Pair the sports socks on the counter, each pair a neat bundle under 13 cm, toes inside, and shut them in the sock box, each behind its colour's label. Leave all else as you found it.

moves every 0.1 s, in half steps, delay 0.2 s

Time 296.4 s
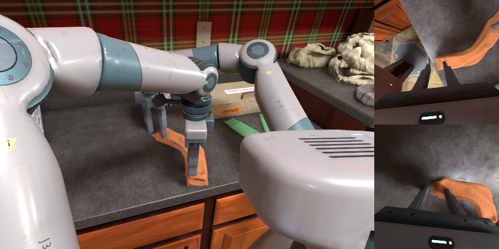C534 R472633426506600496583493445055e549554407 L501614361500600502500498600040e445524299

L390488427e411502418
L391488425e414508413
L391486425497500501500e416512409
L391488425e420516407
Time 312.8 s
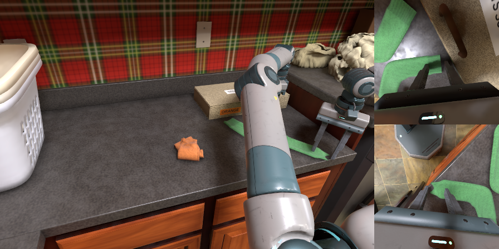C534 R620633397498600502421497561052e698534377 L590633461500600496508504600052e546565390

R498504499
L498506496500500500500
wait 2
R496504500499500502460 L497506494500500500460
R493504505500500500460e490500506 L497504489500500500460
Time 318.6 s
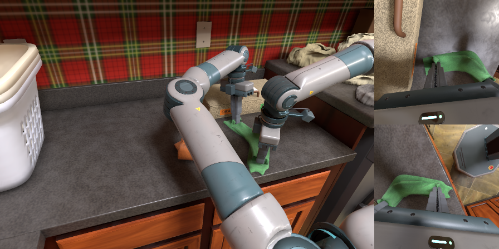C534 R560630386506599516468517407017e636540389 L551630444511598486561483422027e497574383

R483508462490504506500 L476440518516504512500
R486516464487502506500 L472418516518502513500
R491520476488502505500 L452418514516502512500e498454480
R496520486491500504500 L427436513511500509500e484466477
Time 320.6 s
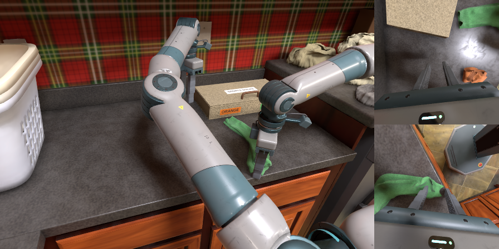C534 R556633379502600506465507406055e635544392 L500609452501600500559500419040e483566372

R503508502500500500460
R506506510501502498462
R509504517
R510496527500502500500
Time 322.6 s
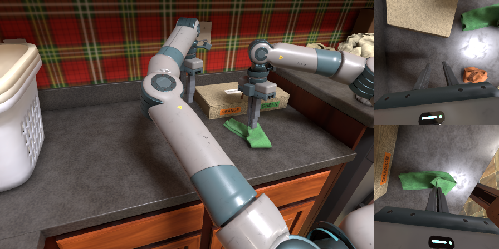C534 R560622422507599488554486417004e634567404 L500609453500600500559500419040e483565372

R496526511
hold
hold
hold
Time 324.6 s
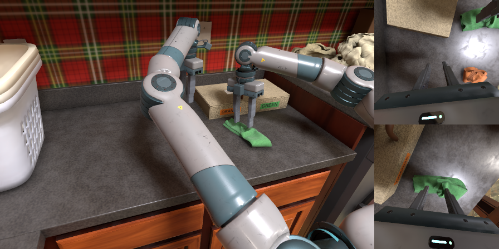C534 R553624435508599490563487424052e621570401 L500609452500600500559500419040e483565372

R475538534507500504500
R487546518
R496542507
R500534504
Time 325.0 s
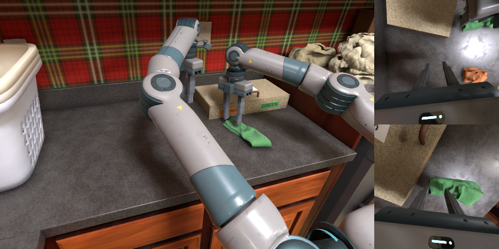C534 R546630443505600494564492424052e613575399 L500609453500600500559500419040e483565372

R500518500
hold
hold
hold
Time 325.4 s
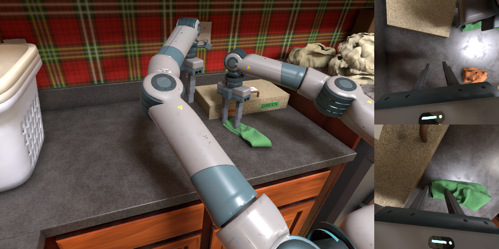C534 R546633444505600495564493423052e613577400 L500609452500600500559500419040e483565372

hold
R504506493500498500460
R508506491500498500460
R513502486500500500490
R516498481502500501494
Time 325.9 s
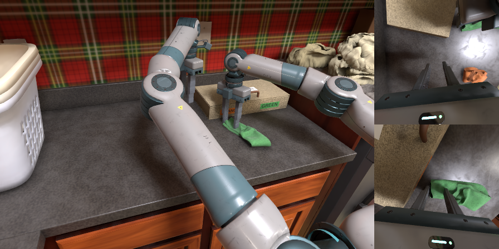C534 R546633443505600495564493424017e614577400 L500609452500600500559500419040e483565372

R521476475503500502490
R524450470504500505490
R527426465508500507494
R533412459508502509495
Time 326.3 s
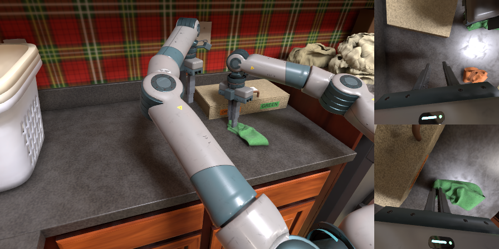C534 R549631441504600496564494424012e621573402 L500609453500600500559500419040e483565372

R543414446512502512500e589436503
R554426434514504513500e606438501
R560446421515506514500e618446500
R564468414519510516490e624458498
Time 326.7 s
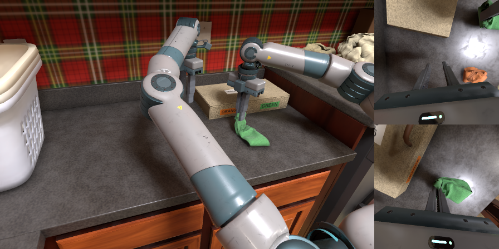C534 R553619435500600501564501423005e632565403 L500609452500600500559500419040e483565372

R561498415519512518500e618472497
R555526421521514519500
R542548436522512518500
R529556454519510516500
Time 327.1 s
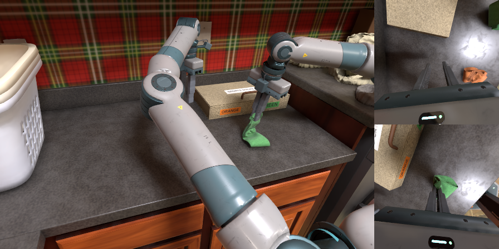C534 R565613420490598515558518421004e658555402 L500609452500600500559500419040e483565372

R517550471515508511500
R511538481509506508500
R507522488
R504510493503502502500
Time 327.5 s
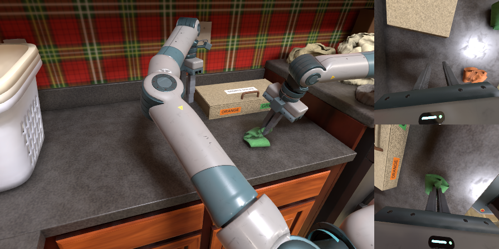C534 R569621413483595526552531420004e665556402 L500609452500600500559500419040e483566372

hold
hold
hold
R501498498500500500530 L518496497505502496500
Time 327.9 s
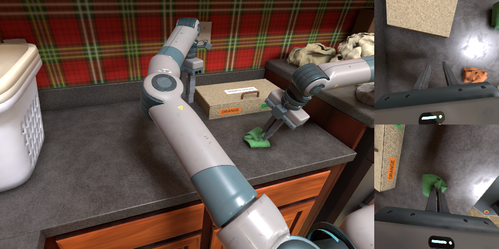C534 R570624412482594529550534420004e666556402 L500609452500600500559500419040e483566372

R502498497 L537492496513504489500e477500484
R506496490500502500500 L563490495524506482500e456502472
R510490483500506500500 L580486494530506476500
R513468478497506498500 L595484493535508472500
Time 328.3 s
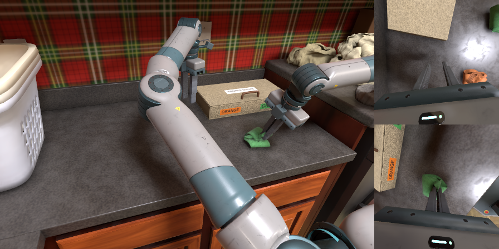C534 R570624411482594529550534420004e666556402 L505608453505600507558502418040e479565369

R515444479491506495500 L600482491536510470500
R512414484490504494500 L602480492537510468500
R510398487490502494500 L602480492537510468500e454530468
R507404492493502496500 L602478492537510468500e457530470
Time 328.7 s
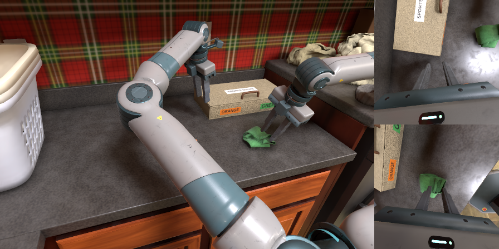C534 R572619408485595527548531418034e666553401 L519606452519595524555510417040e471568363

R503424495495500497500 L600478491536510470500
R504456498 L600478491536510470500
R501480498 L598478490534510469500
L584480491530510473500
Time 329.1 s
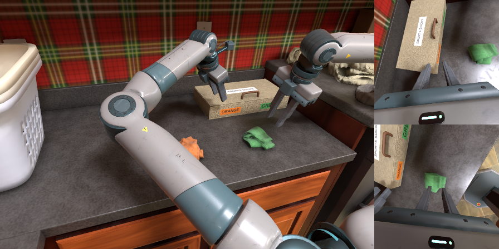C534 R572603407487597522548526416034e665546396 L537602450538581544553520417040e462574357

L565482492524508479500
L541488494515504486500
hold
hold
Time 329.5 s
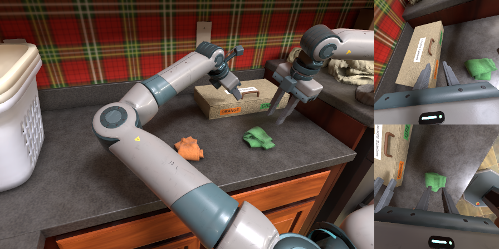C534 R572602407488597522548525416034e665546396 L549600449550568553552526419040e459579355

hold
hold
hold
B500504495
B500514482
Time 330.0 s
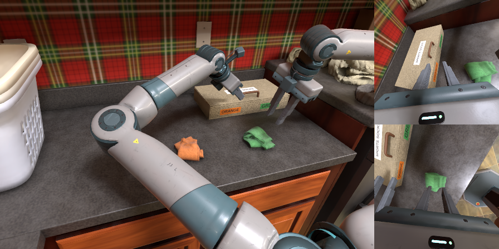C534 R572602407488597522548525416034e665546396 L550600449551567554552526419040e459579355

B500529463
B501542448
B502550439
B502551437
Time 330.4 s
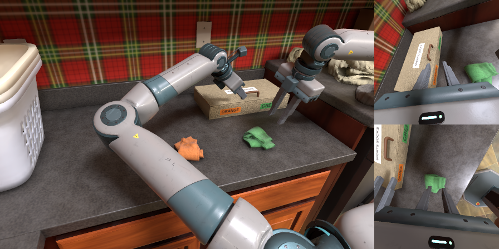C534 R574602408488597523544526414034e665546392 L554599451554567551548526416040e457579361

B501547442
R505498499 B501536454
B500521472
hold
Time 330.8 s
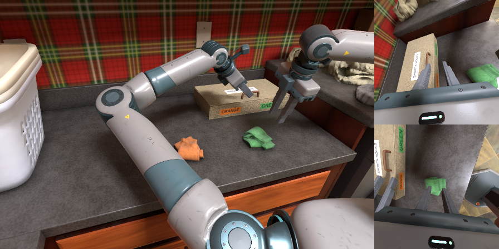C534 R575602410494597525527525407034e663546376 L563600456563567540531525409040e453579388

hold
hold
hold
hold
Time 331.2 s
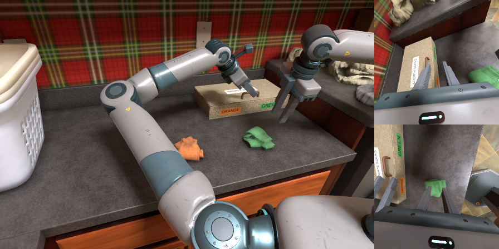C534 R577602410494597525523526406034e663546374 L567600456564567538528526408040e453579391

hold
hold
hold
hold
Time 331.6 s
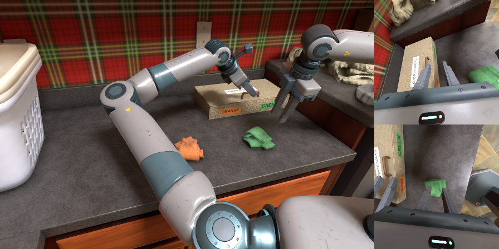C534 R576602410494597525524525406034e663546374 L566600457564567538529526408040e453579390

hold
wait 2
R501500494499500502500
R497500489496500502500
R493502484493500505500e500500500
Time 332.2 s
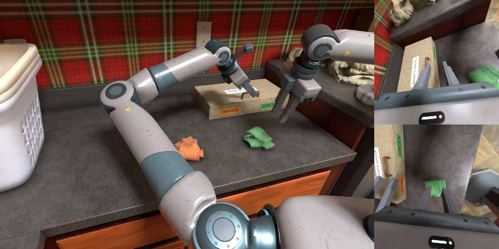C534 R576602410494597525524525406034e663546374 L566600456564567538528526408040e453579390

R490504481492500507500e501498498
R487506474491502508500e503496495
R483506469487502511500e505498496
R480506463483502513500e505496496
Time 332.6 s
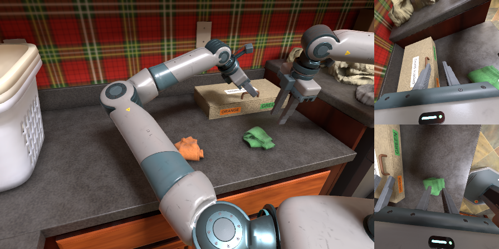C534 R575603408492597521523523405034e663545374 L566600456564567538528526408040e453579390

R477504461480504514500e505496496
R475502455478504517500e506494494
R471500451477506519500e507494492
R466496448474508522500e508494493
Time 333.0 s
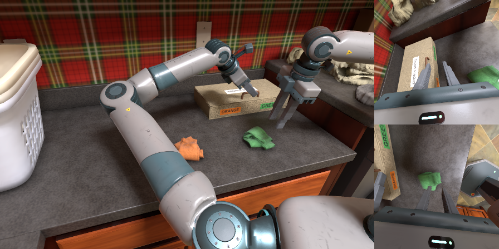C534 R571604402485598511520514403034e664544372 L566600456564567538528526408040e453579390

R462492446473510523500e507494492
R460486446470512524500e508492491
R457482447468514528500e511492490
R452474447467518529500e511492490
